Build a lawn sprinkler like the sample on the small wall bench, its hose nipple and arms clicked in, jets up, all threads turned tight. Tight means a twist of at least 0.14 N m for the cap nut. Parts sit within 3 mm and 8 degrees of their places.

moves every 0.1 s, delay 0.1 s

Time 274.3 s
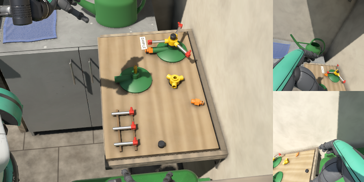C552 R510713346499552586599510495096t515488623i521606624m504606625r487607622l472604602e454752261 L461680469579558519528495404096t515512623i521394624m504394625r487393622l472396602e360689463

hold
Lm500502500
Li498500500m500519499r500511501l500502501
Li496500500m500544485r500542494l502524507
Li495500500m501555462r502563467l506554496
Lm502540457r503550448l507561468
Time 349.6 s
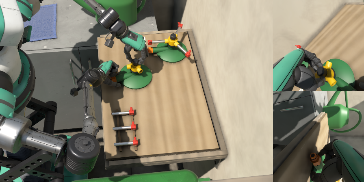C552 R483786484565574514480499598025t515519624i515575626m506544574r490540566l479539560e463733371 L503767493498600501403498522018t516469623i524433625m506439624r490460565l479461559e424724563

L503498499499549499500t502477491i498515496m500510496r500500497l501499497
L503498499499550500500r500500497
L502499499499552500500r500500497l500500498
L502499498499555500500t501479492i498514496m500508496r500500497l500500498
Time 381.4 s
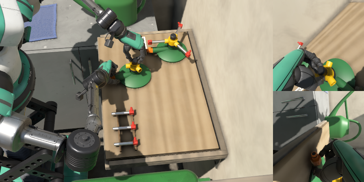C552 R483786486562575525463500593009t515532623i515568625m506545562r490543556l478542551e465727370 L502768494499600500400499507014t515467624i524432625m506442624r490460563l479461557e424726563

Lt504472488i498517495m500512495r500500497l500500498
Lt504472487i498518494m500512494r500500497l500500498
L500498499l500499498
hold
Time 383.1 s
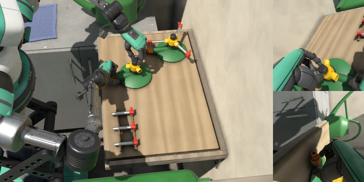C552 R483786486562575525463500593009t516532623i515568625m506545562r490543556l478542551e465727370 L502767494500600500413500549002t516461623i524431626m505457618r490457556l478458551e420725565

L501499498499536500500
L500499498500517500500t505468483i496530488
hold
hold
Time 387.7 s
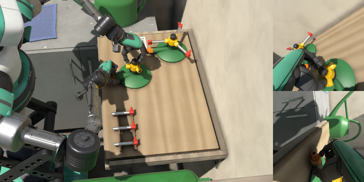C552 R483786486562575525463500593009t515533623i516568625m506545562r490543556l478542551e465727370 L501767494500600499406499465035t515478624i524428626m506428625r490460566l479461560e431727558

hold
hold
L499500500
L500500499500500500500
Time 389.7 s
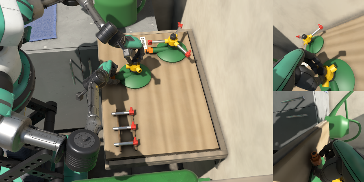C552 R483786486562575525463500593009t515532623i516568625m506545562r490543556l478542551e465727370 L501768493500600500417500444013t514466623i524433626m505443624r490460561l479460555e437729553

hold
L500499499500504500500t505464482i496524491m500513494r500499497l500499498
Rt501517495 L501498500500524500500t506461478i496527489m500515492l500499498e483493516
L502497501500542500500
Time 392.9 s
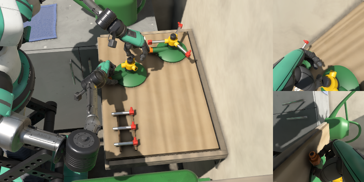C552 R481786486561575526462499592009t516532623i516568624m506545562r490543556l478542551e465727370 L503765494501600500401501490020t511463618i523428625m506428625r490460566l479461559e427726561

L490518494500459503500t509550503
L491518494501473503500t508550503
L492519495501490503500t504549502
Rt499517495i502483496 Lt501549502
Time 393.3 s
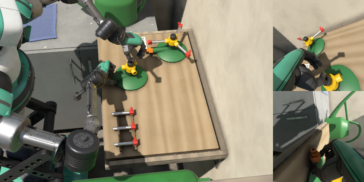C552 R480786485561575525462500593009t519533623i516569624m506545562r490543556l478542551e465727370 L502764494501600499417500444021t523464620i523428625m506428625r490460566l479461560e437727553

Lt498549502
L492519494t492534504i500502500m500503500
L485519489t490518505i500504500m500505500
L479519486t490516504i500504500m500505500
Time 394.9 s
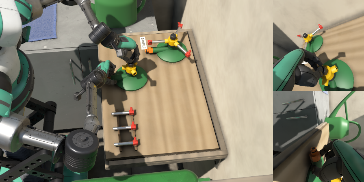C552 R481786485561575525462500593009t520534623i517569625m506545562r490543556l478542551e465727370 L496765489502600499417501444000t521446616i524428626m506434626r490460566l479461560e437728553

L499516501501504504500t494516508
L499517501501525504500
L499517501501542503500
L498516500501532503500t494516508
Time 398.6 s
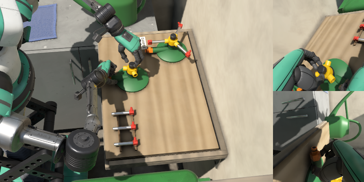C552 R482786485562575524463500593008t520534623i516570625m506545562r490543556l478542551e465727370 L497765489501600499409501542023t517465622i524425625m506429624r490460565l478460558e420724565

Lt500503500i500503500m501494502r500500501
Lt501494500i500505500
L498508500t501493501i500501500l501501501
L500511501501497503500t501496500i500502500m500499501
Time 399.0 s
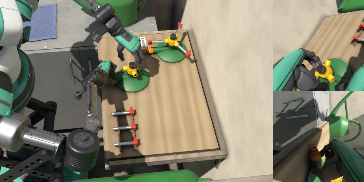C552 R482786485562575524463500593008t520534623i515570625m506545562r490543556l478542551e465727370 L497765490501600499409501542042t515482624i524423625m506427624r490460566l478460559e420724565

L502514503501493504500t501494499i499504499m500501500r500499498l501500499
L502515503501484504500m500501501r500500497l500500498
L499514503501473504500t500495499i499504500m500501502r500500497l500500498
L496513502502461504500t500496500i500503500r500499498l500500498
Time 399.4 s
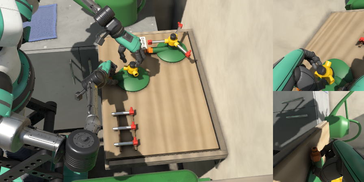C552 R482786485562575525463500593009t518534623i515570625m506545562r490543556l478542551e465727370 L498767490499600500403499526035t516476623i524425625m506428623r490460564l479461558e421725564

L496504500502452502500t500495500i500506500m500504500r500499498l500499498e530505481
L496502498502448501500t500495499i500507499m500505499r500499498l500499498e537506473
L496502498502451500500t499506501i500503500m500501500r500501503l500500502e536508470
Rt498516495 L496502498501469500500m500502500l500500502
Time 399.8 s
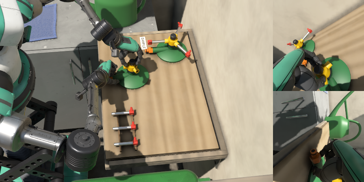C552 R482786486561575525462499593009t516533623i516568624m506545562r490543556l478542551e465727370 L497769490498600500409498459029t516471623i524427625m506426625r490459562l479460556e432727557

L497502499501488501500i499502500
Rt499518494i502483495 Li499503500m500506500r500500502l500500502
Lm500507499
Rt501519493i502485495 L497502500t500497500i499502500m500503499
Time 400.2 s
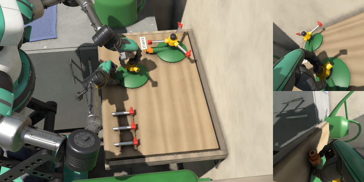C552 R482786486561575525462499593010t515531624i516567624m506545562r490543556l478542551e465727370 L497769490498600500418499443039t515478624i524426626m507423626r490460566l478460559e438729552

L500502505500500501500t500495500i499501500m500502499
L502502510500501501500m500501499
L502502509t500496500
Rt501516495i501487497 Lt500496500
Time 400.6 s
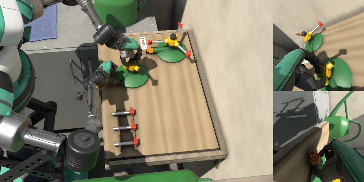C552 R483786486561575525462499593010t515532624i516567624m506545562r490543556l478542551e465727370 L498769493498600500417498444033t515474624i524427626m507425625r490460566l478460560e437728553

Rt501509498i500494499r500501499 L500501501500500500500
Rt501507498i500496499 L499501500500501500500t500497500i500499500
Ri500495499 Lt500497500
Lt500497500
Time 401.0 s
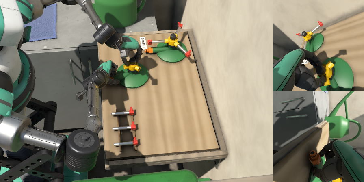C552 R483786486561575525462500593011t516531624i516569624m506545562r490543556l478542551e465727370 L498769493498600500417498444029t515470624i524427626m507425625r490460566l478460560e436728554

Rt501507498 L500501500t500497500
Rt501508498i500493499 L500501500500501500500t500497500
Lt500497500
Lt500497500
Rt503509498 Lt500497500
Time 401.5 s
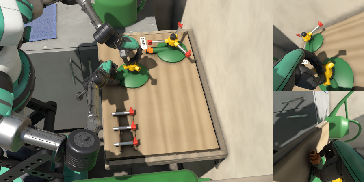C552 R483786486562575525462500593011t516531624i515569625m506545562r490543556l478542551e465727370 L498769493498600500416499445025t515466624i524427626m507425625r490460566l478460560e436728554

Rt503512497i501490498 Lt500500499i500501500
Rt503515496i502487497 L500501501500504501500t502482493i499511498m499509498r500500498l501500499
Rt503516495i502485496 L502498501499523500500t505465481i498521494m499519494r500500497l501500497
Rt503518494i502483495 L502496501499541499500t507455470i497527490m499524490
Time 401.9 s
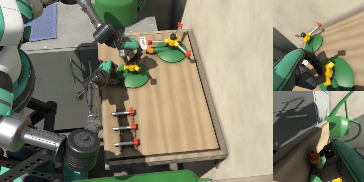C552 R483786486562575525462500593010t516533624i516569625m506545562r490543556l478542551e465727370 L498769493498600500413498451019t515463623i524427625m506430624r490460565l479460559e435728554

Rt503519493i502482494 L502495502499532498500t507458472i497528490m500516493r500500497l500500497
Rt503520493i502480494 Lt506460473i496532488m500507497r500500497
Lt505462475i496537487m500499502l500500498
Lt505462474r500500497l500499498
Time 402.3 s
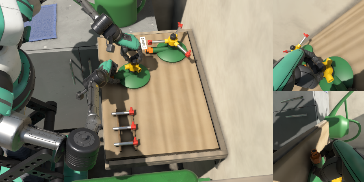C552 R483786486562574525463500593009t517533624i515569625m506545562r490543556l478542551e465726371 L498769494499600500401499484007t517457621i521424625m506446618r491460561l479460555e426727561

L501497500500505499500m500498502l500499498
L501497500500525500500t505462475m500507497r500500497l500499498
L500497500500542500500e478489514
L499497499499533499500t508468479i491535486m500509496r499499498l500499498
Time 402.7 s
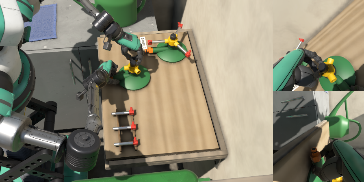C552 R482786486561575525463500593008t519534624i514570625m506545562r490543556l478542551e465727371 L499768493499600501400499508000t515446618i528434624m506443620r491460558l479459553e424726563

Lt504477483i495518493m499511495
Lt504481486r500499499
Lr500498499
Lt504486489i494519492m501506497
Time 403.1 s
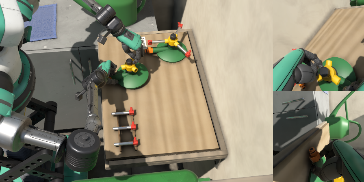C552 R482786486561575525462500592008t518534624i514570625m506545562r490543556l478542551e465727370 L499767494500600500404500527000t517428609i526443622m504451617r490459557l478458551e420724565

L496502499t503490493m501504499
Li496519492r500499499
R500500500500500500500 L500500500500500500500m500499502
Lt505491492i499520491m499498502
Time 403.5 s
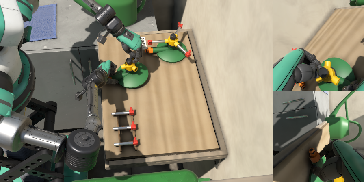C552 R482786486561575525462500592008t518534624i514570625m506545562r490543556l478542551e465727371 L499767494500600500404500527000t515426608i521442623m505457614r490458556l478458551e420724565

L499500499t505491493
Lt506491492i501519490m498498502
Lt507491492i502518490m498497502
Lt506493494i505515492l500500499
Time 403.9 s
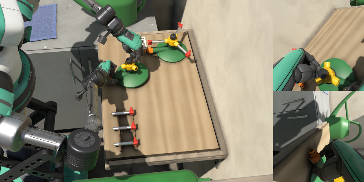C552 R482786486561575525462500592008t517534624i514570625m506545562r490543556l478542551e465727371 L499767494500600500404500527000t510426608i518445622m505457614r490457556l478458551e420724565

L500499500t505499499i506510495m498493504r499499498l500499498
Lt502506504i505506497m498491505
L497501498t499515511i499496502m500492505r500499498l500499498
Lt499518512i499494503m501492504r500499498l500499498
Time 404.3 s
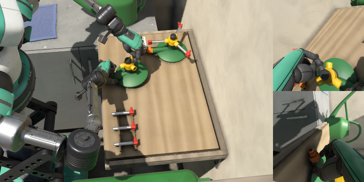C552 R481786486561575525462500592008t517534624i514570625m506545562r490543556l478542551e465727371 L500767494500600500404500527000t515427609i527449619m503449619r490457554l478457549e420724565

Lt498519511i498494503m501491504
Lt497520510i498495502m501490504r499499500l500500501
Lr500500503l501502503
Lt497516507i500499500m499494502r500501504l501502504
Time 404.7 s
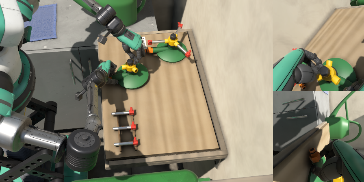C552 R482786486561575525462500592008t518534624i514569625m506545562r490543556l478542551e465727371 L500767494500600500404500527000t515439617i526439624m504442623r490456553l477457549e420724565

Lt497523508i501496501m499492502
L498499499t497535508i501490501m499488502r500502504l501502505
Lt499534506i501488501m500488501r500502505
Lt502536503i499491500m502492500r500501505
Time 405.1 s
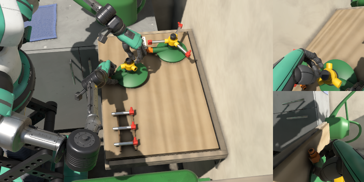C552 R481786486561575525462500592008t518534624i514569625m506545562r490543556l478542551e465727371 L500766494501600500404501527006t510452621i526432625m503432625r490458559l478460554e420724565

Lt505535502l500500502
Lt508536502i498499500m502499500r500500502l500500502
R505500499 Lt511535502r500500502
Lt514534502r500500502l500500502
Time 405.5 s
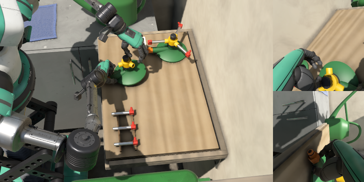C552 R480786486560575526461500592008t516534624i515570625m506545562r490543556l478542551e465726371 L501765495501600500404501527028t507469620i525425625m505426625r490459563l478460557e420723565

Lt515532502i500501500m501500500r500500502
Lt517528501i500501500r500500502
L493509495t521525501i499501500l501500501
Rt502519493 Lt523522501r500501501
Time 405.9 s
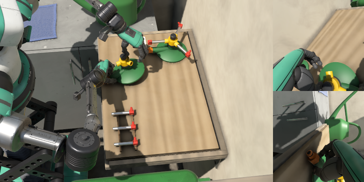C552 R479786486560575526460500592008t515534624i515570625m506545562r490543556l478542551e465726370 L501765495501600500404500528040t505481621i524426625m506426625r490459565l478460558e420723565

hold
Lt522518500l500501501
Lt522516500
Lt521515500
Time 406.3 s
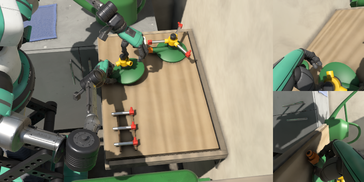C552 R479785486560575526460499592009t514534624i515570625m506545562r490543556l478542551e465726370 L501764495500600501404500529040t509481622i523427625m506426625r490460566l479461560e420723565

Lt519515500
Lt517513500
Lt517514500
Lt516514501
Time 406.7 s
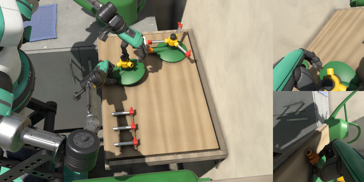C552 R479786486560575526461499592009t515533624i515569625m506545562r490543556l478542551e465726370 L501765494500600500404500528036t512477621i523427625m506426625r490460566l478461560e420723565

Lt515514501
hold
Lt513516502
L495507497t508514503
